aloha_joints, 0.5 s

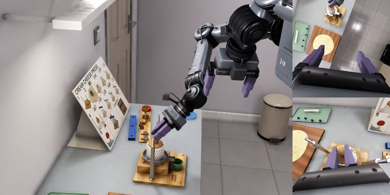R joints 55 56 -97 119 -3 -56 -89, 493 -178 157, 73 12 -68, 15 -99 -1, 21. L joints 132 56 -101 125 -73 39 -107, 379 173 504, 1 -35 -94, -99 9 -4, 94. Torso joints 587. Base. Camera 729 1018 907, -14 -89 -44, -99 15 3
[2.311, 0.978, -1.768, 2.187, -1.277, 0.678, -1.862, 1.00, 0.955, 0.976, -1.688, 2.083, -0.058, -0.984, -1.553, 0.22, 0.587, 0.000, 0.000, 0.000]

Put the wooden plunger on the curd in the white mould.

[2.312, 0.977, -1.768, 2.187, -1.277, 0.678, -1.862, 1.00, 0.950, 0.972, -1.702, 2.072, -0.024, -0.978, -1.574, 0.20, 0.587, 0.000, 0.000, 0.000]
